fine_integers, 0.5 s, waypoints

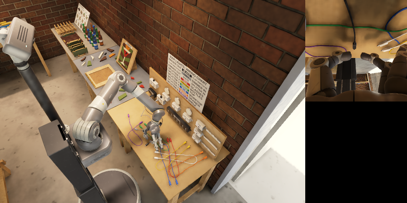R 461 -7 893, -44 -15 -89, 15 -98 9, 23, tips 0 -25 158, 30 123 159, 0 22 160, -30 124 157. Base. Camera 19 -713 2280, 38 56 -74, 83 -56 0
46099,-718,89343,29314,1847,-6907,2350,0,-2454,15799,3035,12254,15896,0,2226,16002,-3034,12448,15706,0,0,0

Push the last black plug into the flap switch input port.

45181,-803,85138,29343,1626,-6852,2375,0,-2438,15801,3034,12570,15584,0,2234,15994,-3034,12458,15698,7,1,-2
